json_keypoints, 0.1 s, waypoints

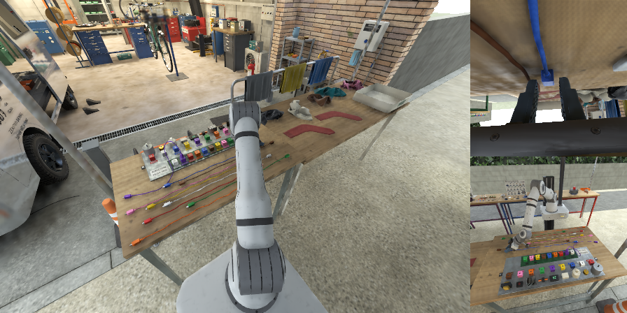R 605 -482 23, -1 -78 -62, 100 -1 -1, 24. Base. Camera -7 106 708, 60 -39 -70, -54 -84 0
{"arm": {"points": [606.5, -387.9, 98.0, 583.2, -481.6, 23.4, 627.7, -481.9, 23.1]}, "base": [0.0, 0.0, 0.000]}

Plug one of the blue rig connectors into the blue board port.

{"arm": {"points": [605.5, -387.2, 98.3, 595.6, -481.2, 23.6, 616.0, -481.0, 23.5]}}
